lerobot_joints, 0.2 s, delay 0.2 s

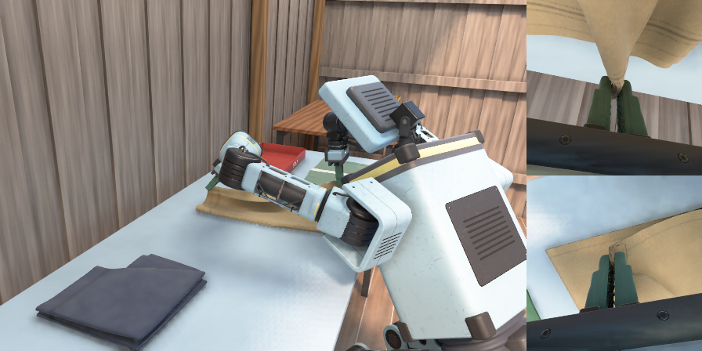R joints 145 18 -86 102 -64 101 -124, 427 -39 124, -13 -8 -99, -52 85 0, 4. L joints 145 34 -110 80 67 -76 83, 729 303 74, 52 35 -78, -55 84 1, 8. Torso joints 232. Base. Camera -516 1009 636, 75 -57 -34, -59 -81 4
{"right_j1.pos": 145.5, "right_j2.pos": 17.6, "right_j3.pos": -86.0, "right_j4.pos": 102.0, "right_j5.pos": -63.9, "right_j6.pos": 100.5, "right_j7.pos": -124.3, "right_grip.pos": 3, "left_j1.pos": 144.9, "left_j2.pos": 34.1, "left_j3.pos": -109.9, "left_j4.pos": 80.0, "left_j5.pos": 67.3, "left_j6.pos": -76.1, "left_j7.pos": 82.9, "left_grip.pos": 8, "t1.pos": 232.0, "forward.pos": 0.0, "left.pos": 0.0, "turn_left.pos": 0.0}

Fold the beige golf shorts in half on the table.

{"right_j1.pos": 145.1, "right_j2.pos": 18.1, "right_j3.pos": -86.2, "right_j4.pos": 102.3, "right_j5.pos": -64.3, "right_j6.pos": 100.5, "right_j7.pos": -124.6, "right_grip.pos": 0, "left_j1.pos": 144.6, "left_j2.pos": 33.4, "left_j3.pos": -109.7, "left_j4.pos": 79.1, "left_j5.pos": 67.3, "left_j6.pos": -76.0, "left_j7.pos": 82.7, "left_grip.pos": 5, "t1.pos": 232.0, "forward.pos": 0.1, "left.pos": -0.2, "turn_left.pos": 0.0}
